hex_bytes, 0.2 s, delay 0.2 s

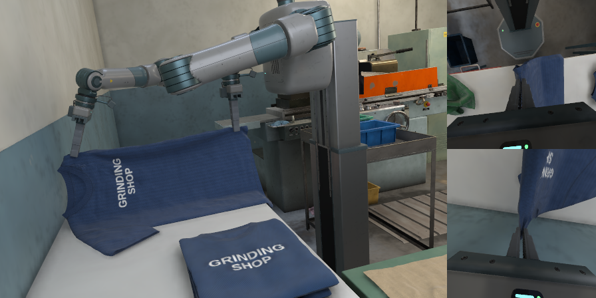R -548 238 1189, -36 93 -9, 24 -1 -97, 7. L 21 239 1328, 0 100 0, 24 0 -97, 4. Base. Camera 1287, -3 23 97, 99 11 0

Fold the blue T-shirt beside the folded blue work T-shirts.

7AD80072F800800800EFF7F5801722800800800F8E800800800
